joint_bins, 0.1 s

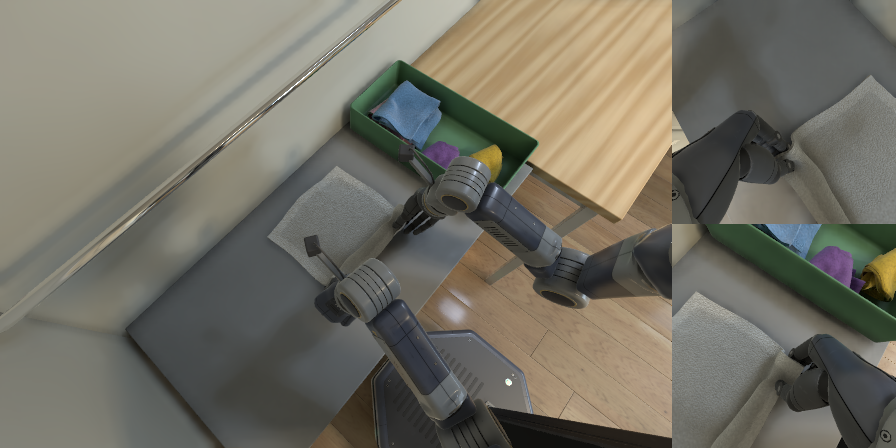R joints 17 14 -31 109 1 -107 105, 442 -137 49, 21 57 -80, 14 -82 -55, 0, tips 15 44 122, 21 59 125, 4 58 125, -12 54 122, -27 56 109. L joints -66 25 49 102 -26 -103 98, 444 39 52, 21 -57 -79, -15 -82 55, 0, tips 14 -39 125, 22 -51 126, 4 -51 126, -12 -47 122, -27 -49 109. Torso joints 559. Camera 315 171 775, 28 -28 -92, -74 -67 -3

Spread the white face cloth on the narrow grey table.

128 126 128 127 128 125 128 1 128 128 128 128 128 128 128 128 128 128 128 128 128 128 128 128 128 128 126 128 124 128 0 128 128 128 128 128 128 128 128 128 128 128 128 128 128 128 128
